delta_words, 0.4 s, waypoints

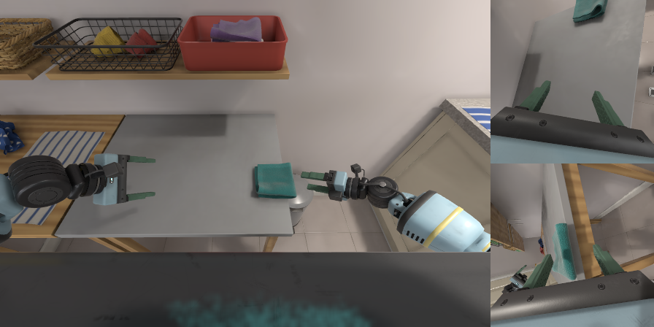R 218 557 356, -79 41 44, 46 89 1, 77. L -263 433 290, 48 71 52, 0 58 -81, 80. Base. Head 0 52. Camera 583, 0 79 62, 100 0 0

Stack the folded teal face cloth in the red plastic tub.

R left 66 down 13 away 13 tipaway 1 L right 0 B500500500 E500500
